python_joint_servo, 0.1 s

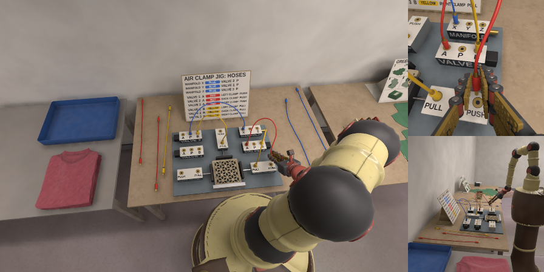R joints 67 11 85 78 108 44 8, 372 -323 119, 73 0 -69, 0 -100 0, 15. Torso joints 431. Base. Camera 39 167 1107, 49 -14 -86, -29 -96 0
arm.servo_j([1.164, 0.199, 1.475, 1.356, 1.880, 0.775, 0.145])
arm.gripper.move(0.015)
torso.move(0.431)
base.move(0.000, 0.000, 0.000)

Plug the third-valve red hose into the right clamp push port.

arm.servo_j([1.165, 0.202, 1.471, 1.355, 1.877, 0.775, 0.148])
arm.gripper.move(0.000)
